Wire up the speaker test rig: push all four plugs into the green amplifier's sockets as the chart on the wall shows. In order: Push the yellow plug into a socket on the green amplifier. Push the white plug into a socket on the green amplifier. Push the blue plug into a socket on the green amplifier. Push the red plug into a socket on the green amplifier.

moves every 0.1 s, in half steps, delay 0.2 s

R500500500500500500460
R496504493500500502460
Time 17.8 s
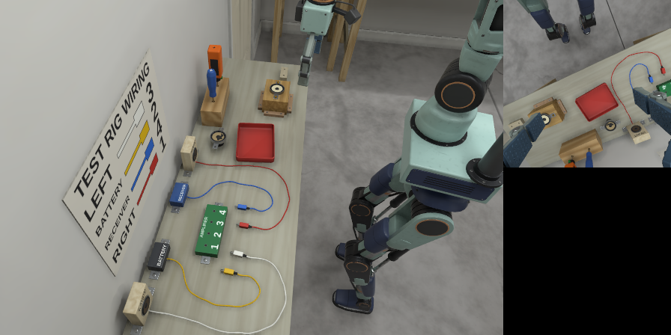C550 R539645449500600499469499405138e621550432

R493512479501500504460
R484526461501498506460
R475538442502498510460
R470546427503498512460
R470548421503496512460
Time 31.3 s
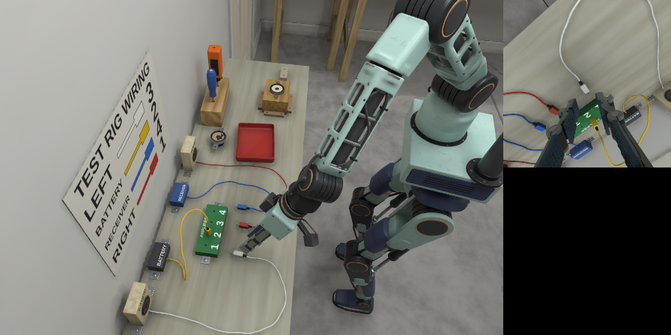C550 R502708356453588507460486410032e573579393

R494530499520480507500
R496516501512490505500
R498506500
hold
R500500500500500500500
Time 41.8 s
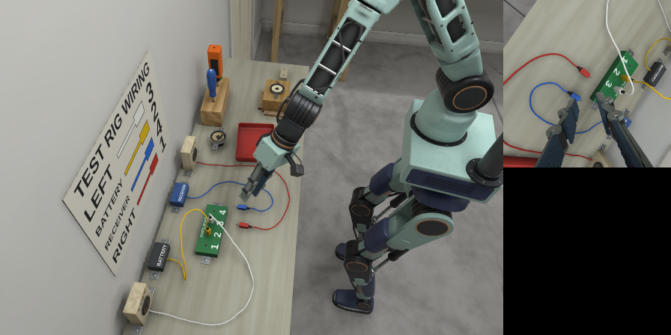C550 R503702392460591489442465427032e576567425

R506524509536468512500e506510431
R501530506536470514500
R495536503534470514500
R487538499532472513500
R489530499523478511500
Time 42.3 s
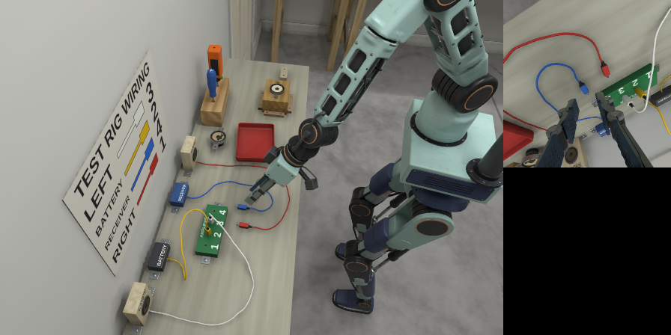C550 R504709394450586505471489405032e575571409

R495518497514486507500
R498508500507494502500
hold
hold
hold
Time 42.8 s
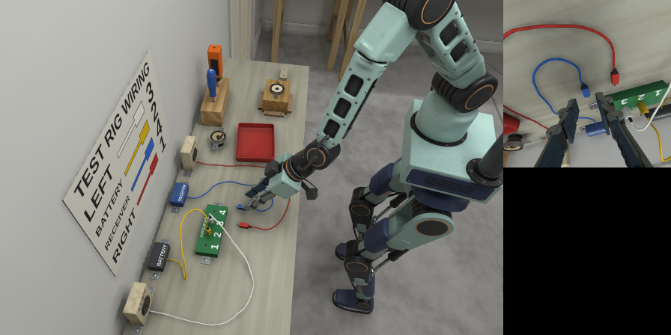C550 R502714394445583510483500401032e571575406

R496510501
R490522502
R486530503
R486532503
R492526502500500498500
R496516499e492512492
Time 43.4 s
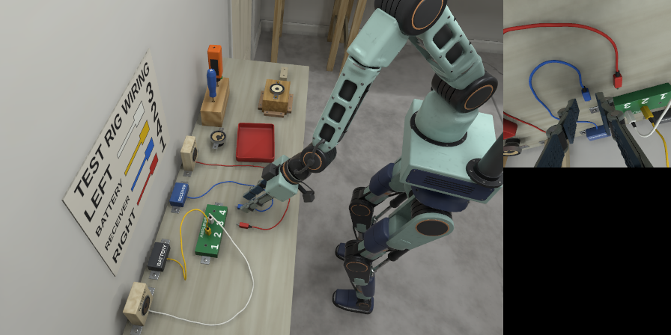C550 R500719394445583510483500401032e566580406

R498506500
R500502500
hold
R500500500500500500468
hold
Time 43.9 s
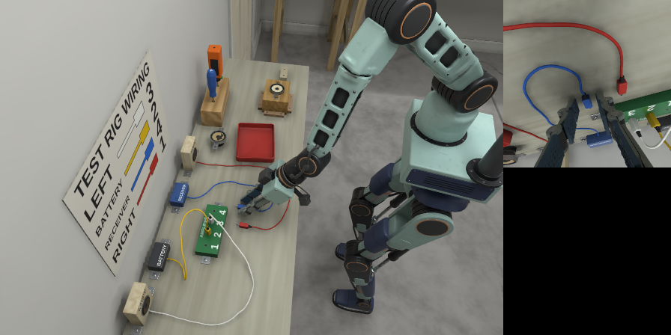C550 R499722395446583510483500401032e565582405

hold
hold
hold
hold
hold
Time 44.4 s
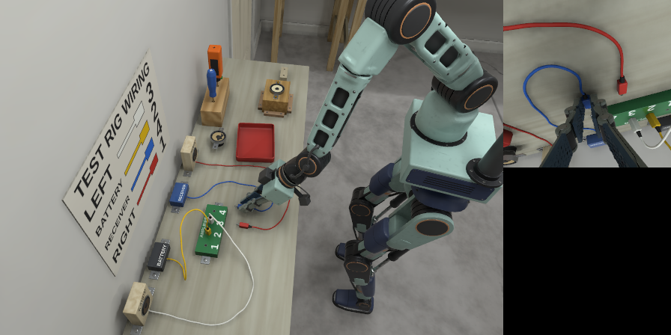C550 R499722395446583510483500401012e565582405

hold
R502490501506496499500
R504478501512490497500
R508468500519480495500
R506464501529472493500
R502468500534466489500
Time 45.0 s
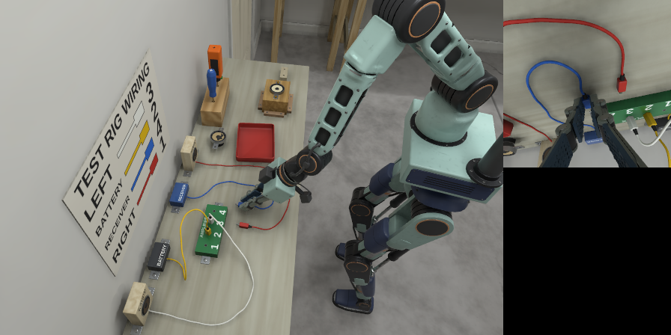C550 R500718395446584512491509401012e569579402

R497478497536464489500
R496486499536464489500
R492488500538462489500
R493488498538462489500
R491488498537462491500
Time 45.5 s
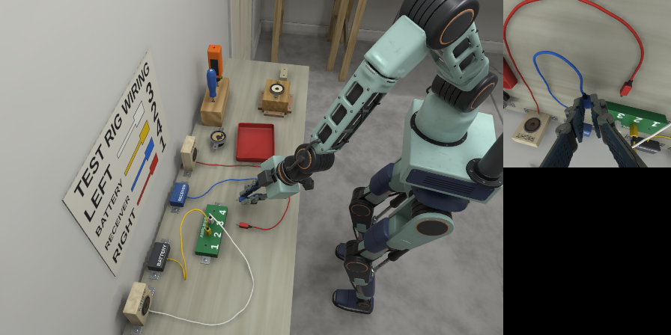C550 R500712394449583522527539412012e576577394

R491488496537462491500
R491488496536462489500
R493488496536462489500
R491488496537462491500
R490488494537462491500
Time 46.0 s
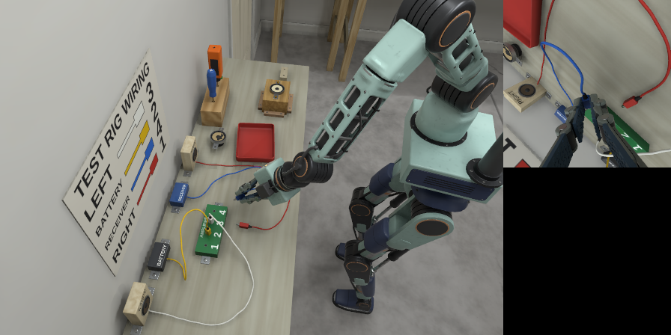C550 R497708394448580532559560446012e575578393

R490488492538462489500
R490488492538462489500
R490490494536462489500
R488492495537462491500
R488494493537462491500
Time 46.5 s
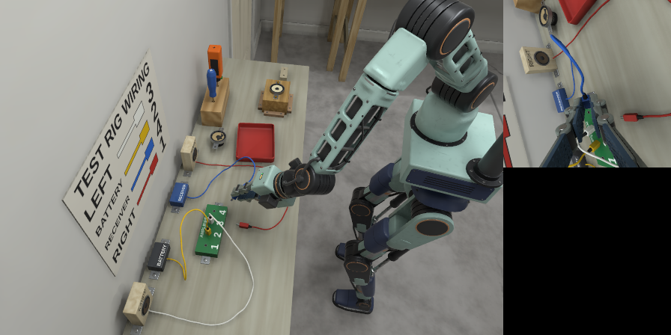C550 R495705392444573539577563493012e574580390

R486500493536462489500
R483502496536462489500
R482504494537462491500
R484506494537462491500
R484506494537464491500
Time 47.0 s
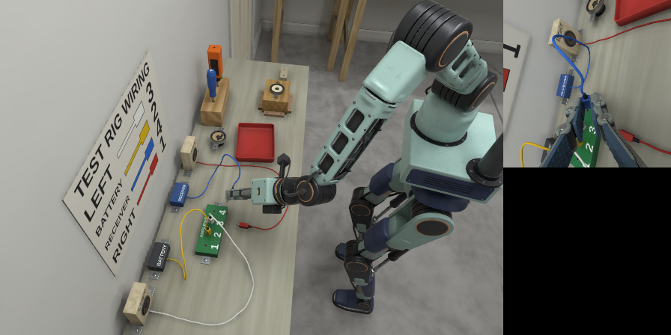C550 R490705390436565541577548543012e573584386

R482506494536462489500
R482506492536462489500
R482508492534462489500
R480512495534464489500
R477516497533466492500
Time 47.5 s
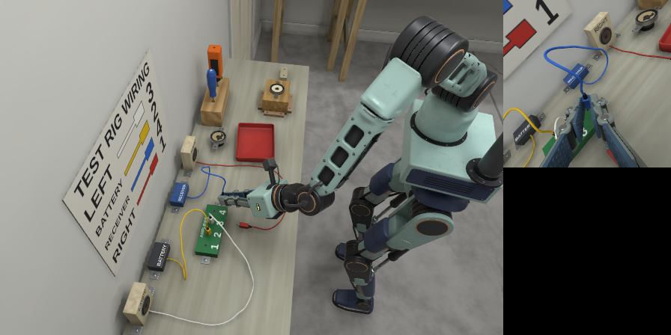C550 R485707389428559538558519579012e572589382

R481516498523474494500
R485512499516484496500
R492504500508492498500
hold
hold
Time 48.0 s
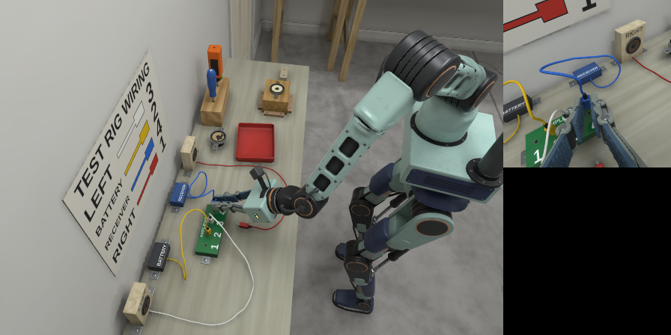C550 R481710388424556534540499592012e571593379

R501506498500500498500
R501510494501500498500
R499516494
R499518494502500500500
R500520498
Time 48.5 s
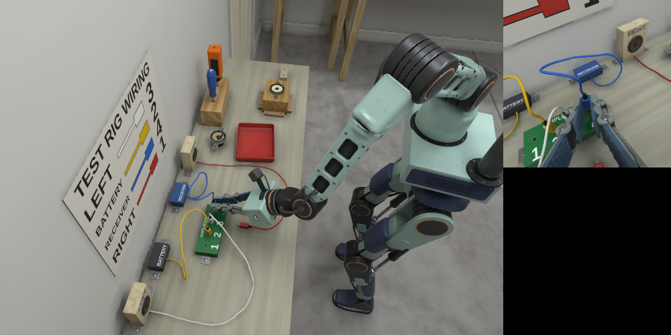C550 R481712387425556534540498592012e570595379

R501520498
R502520500
R500524500
R500526500
R500528500
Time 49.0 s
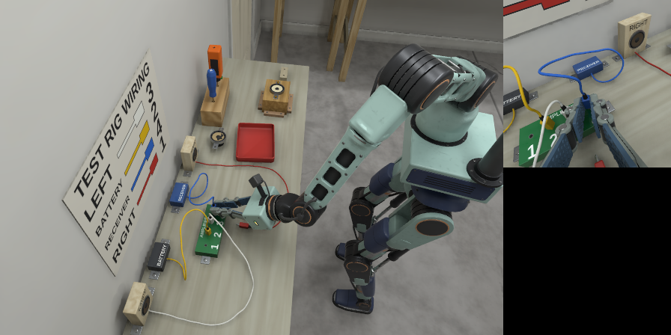C550 R481715387424554535540498591012e569598377

hold
hold
R502510500
R502502500
R502498500
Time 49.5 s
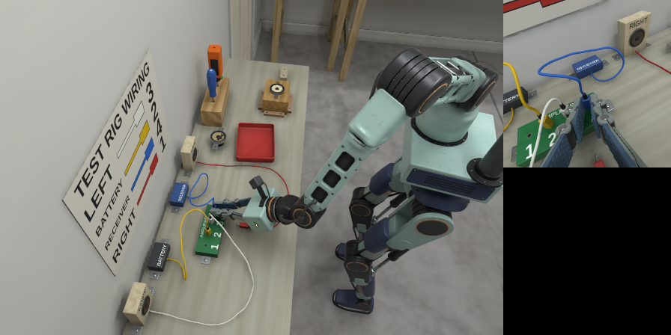C550 R481716387424554535540498591012e569599377

R502496500
hold
hold
R502496500500500500511
hold
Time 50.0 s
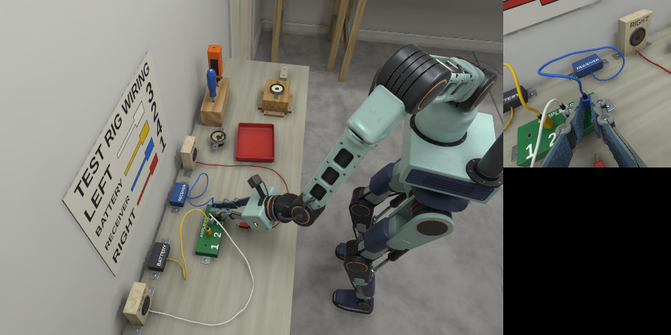C550 R480716387425556534540497592012e569598378

hold
hold
R504498499500502500500
R509490496498504500500
R520478489492508502500
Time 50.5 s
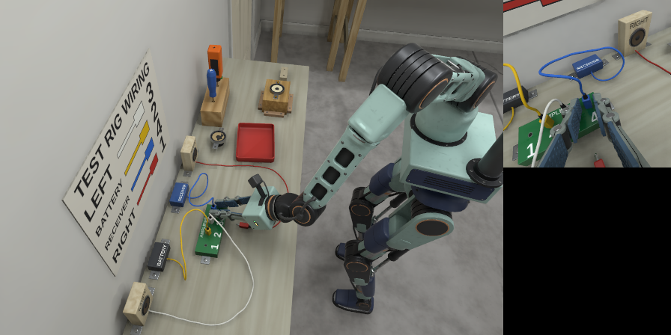C550 R481716387425556535540497591023e569597377

R532466486488512503500
R535462485483518506509
R534468486475526508500
R531476490469532510500
R525482494467534510500
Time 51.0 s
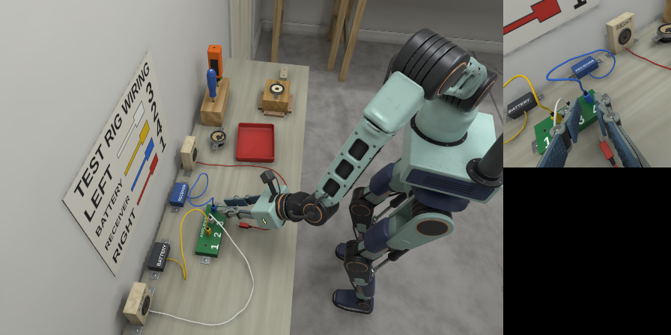C550 R489707383427558537553512584032e574589379

R523486494466538511500
R521486495466538511500
R521486495464538511500
R524486496464538511500
R524486496464538511500
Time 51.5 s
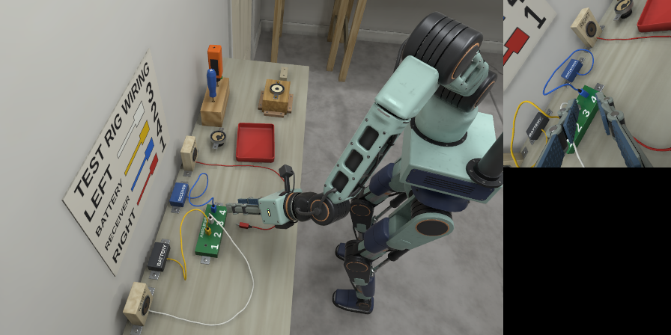C550 R496703382435563542574542552032e577584382

R524486496464538511500
R522486497464538511500
R522486497466538511500
R519490495464538511500
R516498496464538511500
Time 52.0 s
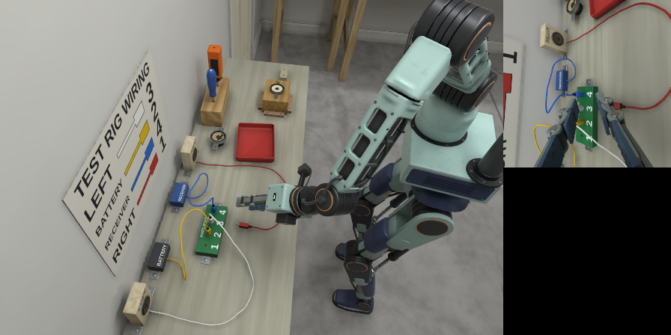C550 R502699380442571541579562505032e580578386

R509504496464538511500
R505508497464538511500
R505510495464536511500
R505510497464536511500
R505512497464538511500
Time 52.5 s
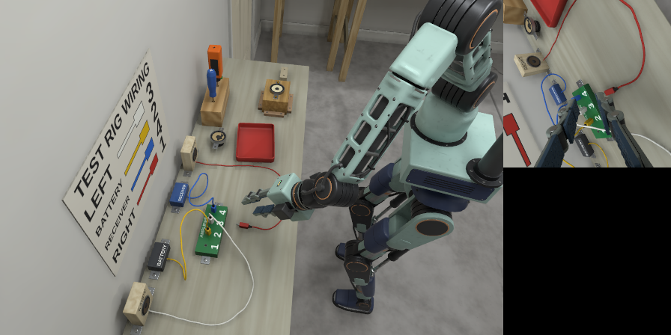C550 R505700379447578535564563456032e582575388

R505512497464538511500
R507512496466536511500
R507512496464538511500
R507512496464538511500
R506514499464538511500
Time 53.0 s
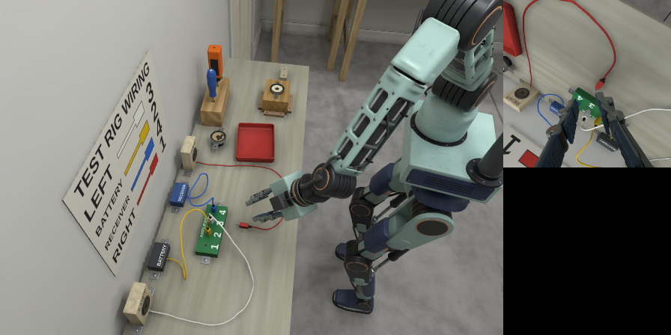C550 R507703378450582526534547419032e583574388

R501518498464536511500
R496524499464536511500
R490530502464536511500
R489534505466534511500
R491530504471530509500
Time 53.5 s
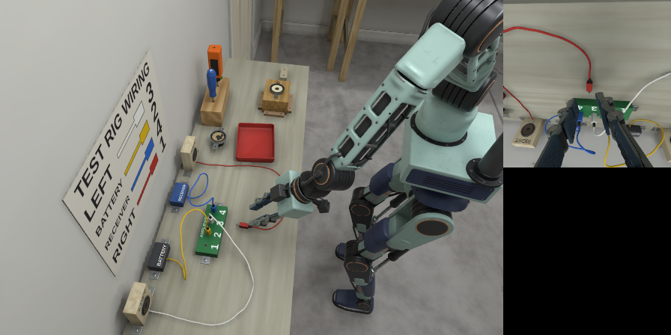C550 R506709378448584516498517401032e586576383

R495522503481522507500e506522468
R496512501489512505500e494510493
R498504500494506501500e495502503
R500500500
hold
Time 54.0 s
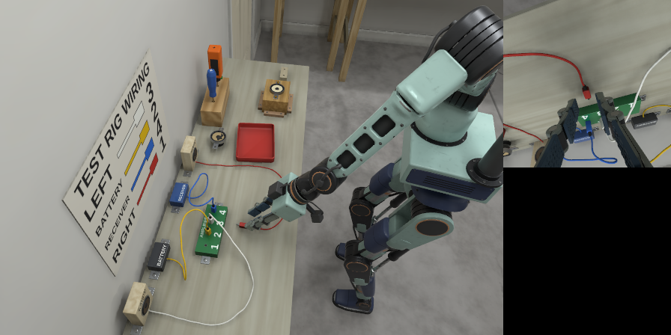C550 R504714379446583511480500402032e587581376

hold
R494510501
R488518501e475512508
R482526502e465516515
R482528502
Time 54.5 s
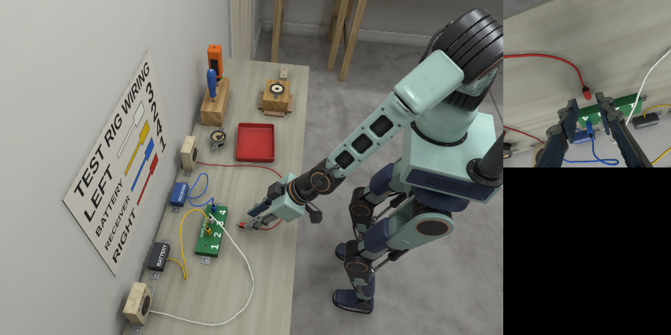C550 R503716379446583512480500402032e584582377

R488524501
R494514499499500502500
R498506500
hold
hold
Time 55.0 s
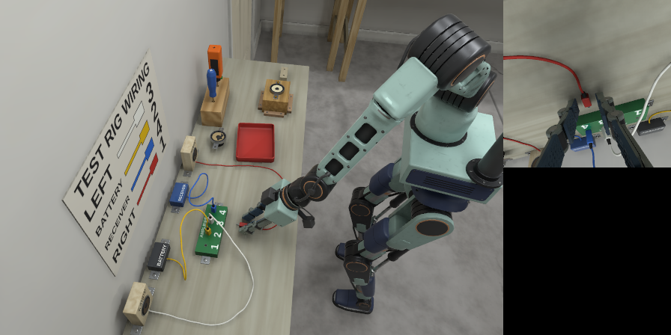C550 R500722379445583511480500402032e578586379

R500500500500500500468
hold
hold
hold
hold
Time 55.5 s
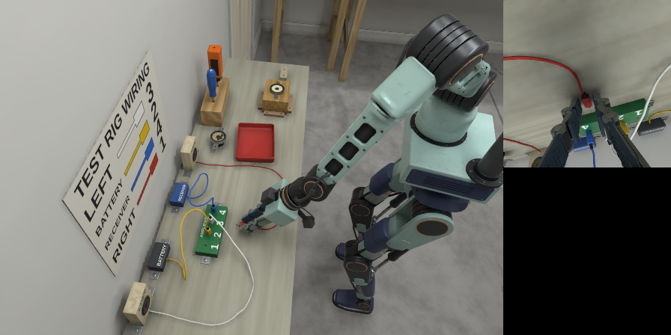C550 R500722379445583511480500402012e578586379

hold
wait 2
R502490501505496497500e514494490
R504478501509490494500e526488487
R503470497513486493500e519482502
R503470497518482491500e496476532
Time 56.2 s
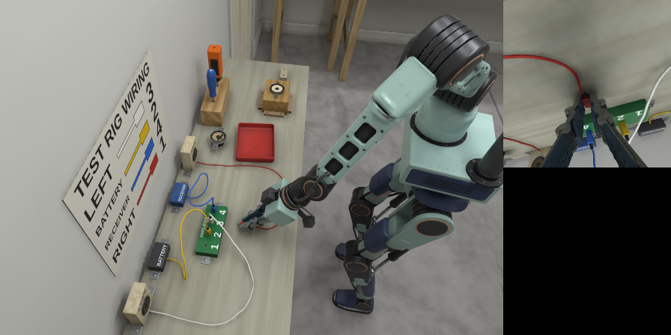C550 R501720379446583512482503402012e581584378

R501472498522478490500e479474550
R495476495526472487500
R489480488531466484500
R486484487535462481500
R486488487535462481500
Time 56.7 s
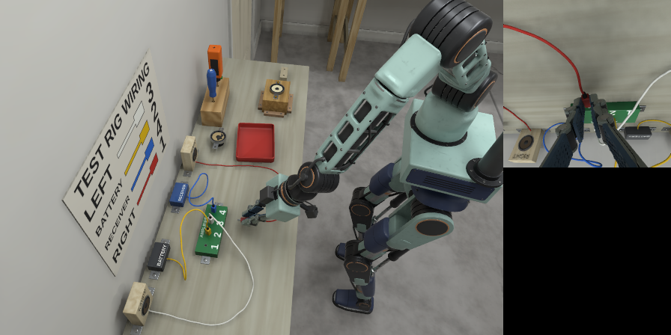C550 R501713378451585518504523403012e576579389

R486488485535462481500
R486488483535462483500
R486488483535460483500
R484488483535462483500
R484488483535462483500
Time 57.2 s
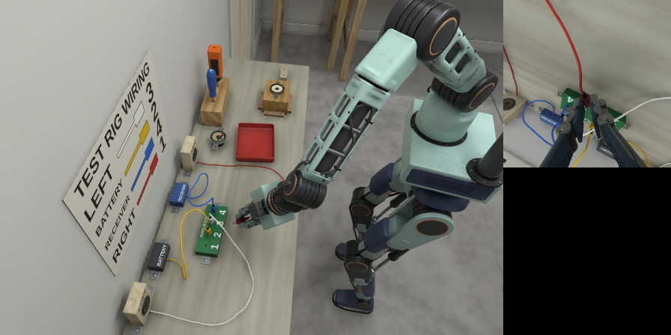C550 R497709374458586530543547423012e569584392

R483488482537462483500
R485486481535462483500
R485488479535462483500
R483490482535462483500
R483494482535462483500
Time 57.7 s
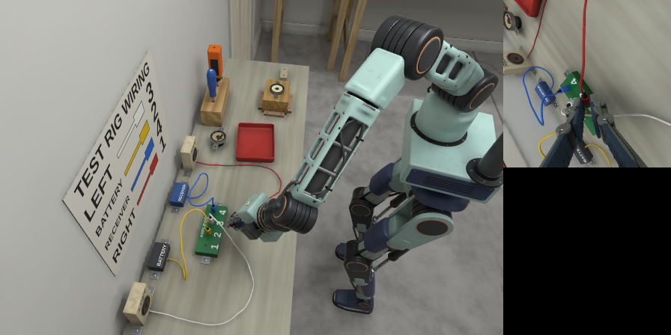C550 R493705369460581543574556463012e565592387

R484498483533462484500
R482502486535462483500
R481506488535464483500
R481508488535462483500
R479506489533462484500
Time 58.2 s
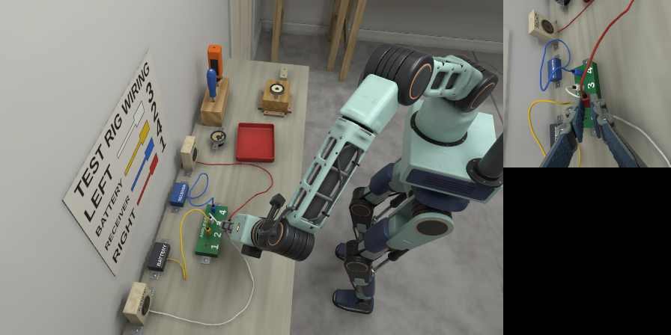C550 R488705364456573553588546510012e563603380

R480506486533462484500
R480508486535462483500
R480512486535462483500
R477514489533464484500
R476516494530466487500e492530494
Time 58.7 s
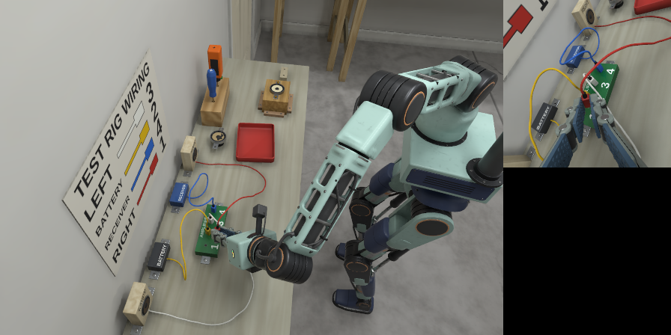C550 R482707361448563558583521552012e563612375

R479516497522476490500
R484512500513484493500
R491506498505492497500
hold
hold
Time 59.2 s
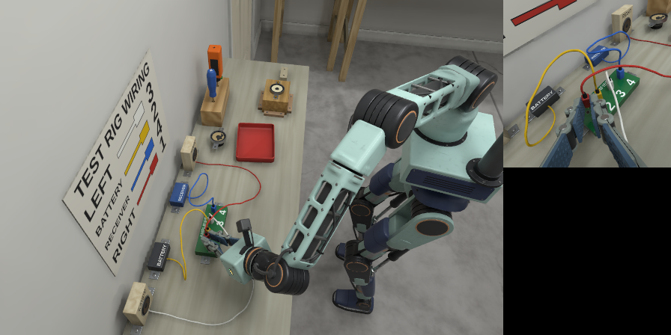C550 R477711359441557557569499572012e562618374

hold
R500504498
R499510496501500498500
R499516496
R497518497
R498520499
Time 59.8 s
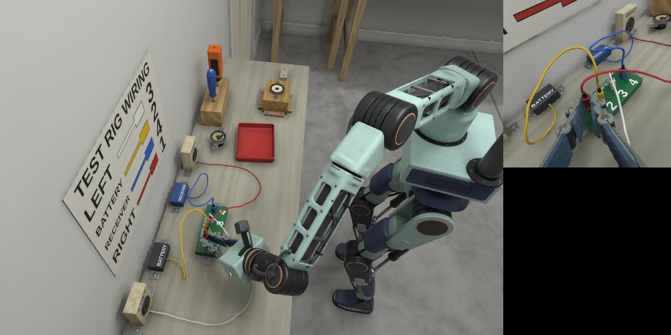C550 R476712359441557557569498572012e562620373

R500520498
R500522500
R500526502
R500526502
R500528502
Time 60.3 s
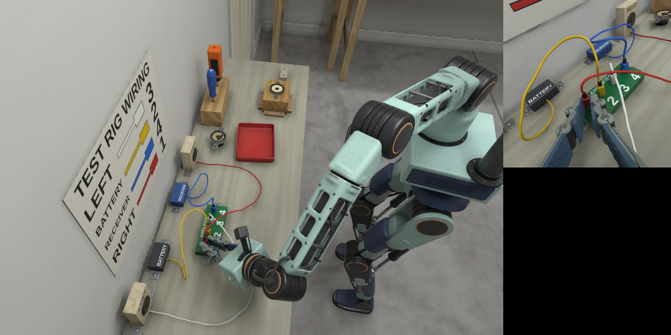C550 R476716358441556558569498572012e562624372

hold
hold
R500510502
R500502502
R500498502
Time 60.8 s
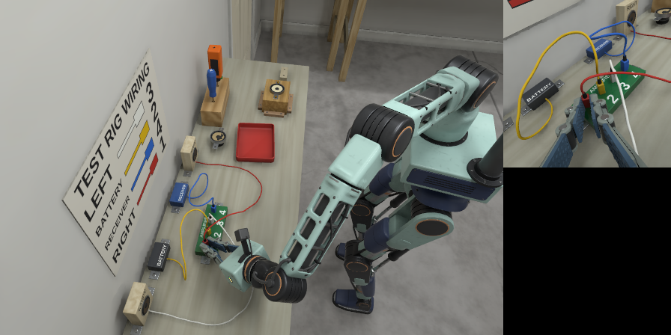C550 R476717358440556558569498573012e562625372

hold
R500496500
hold
hold
R502496500502500500511
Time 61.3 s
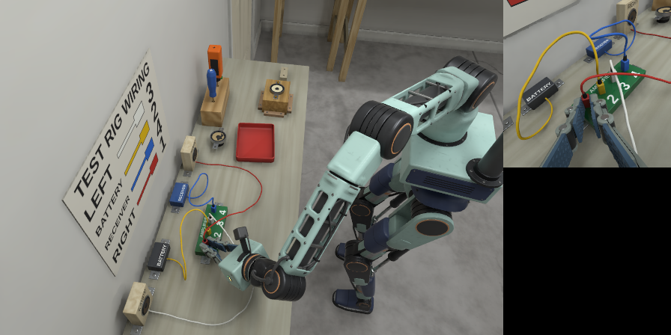C550 R476717358441557557569498573012e561623373

hold
R502500500500500500500
hold
R501498498
R507492494
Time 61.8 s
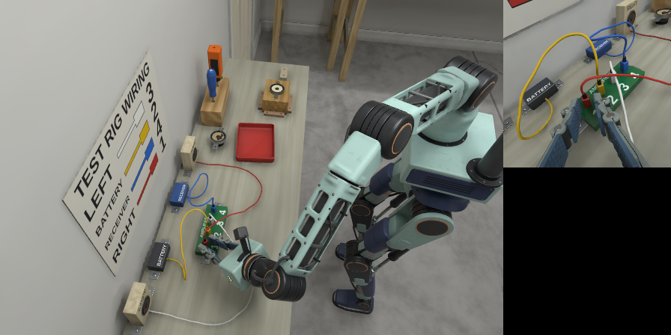C550 R476716358441557557569497573023e561623372

R515482486
R523474478
R530464472500500500522
R535456473
R537446476
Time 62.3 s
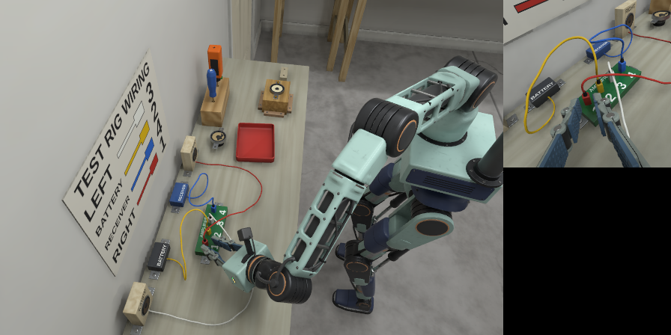C550 R480712355441557557568497573023e564619371

R542442477
R542440477
R540442480
R533452484
R522466488
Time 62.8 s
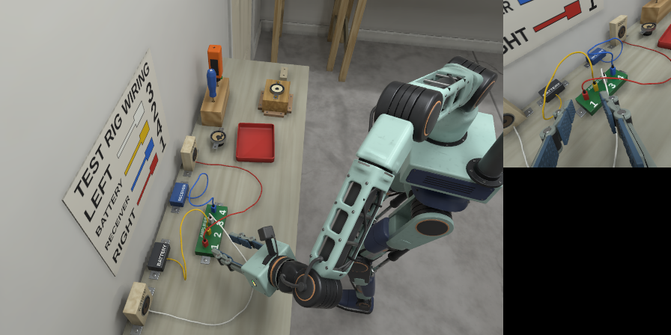C550 R491696348441557557568498573045e571606370

R513482495
hold
hold
hold
hold
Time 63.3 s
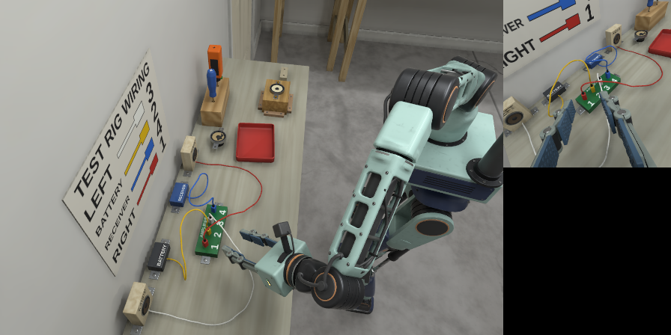C550 R495690346441557557569497573045e573602370

hold
hold
hold
hold
hold
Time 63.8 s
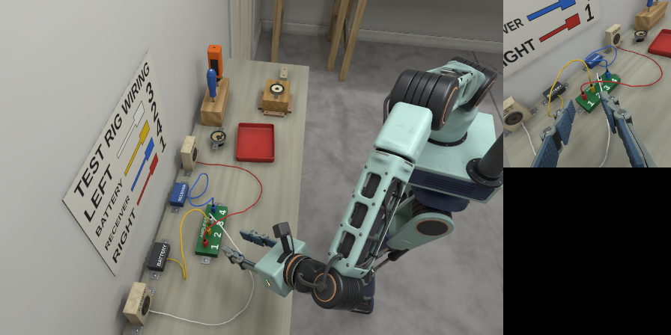C550 R495690346441557558569497573045e573603370

hold
hold
hold
hold
hold
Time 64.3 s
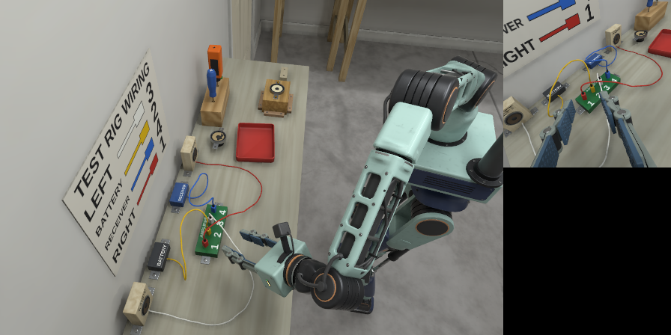C550 R495690346441557558569497573045e573603370

done
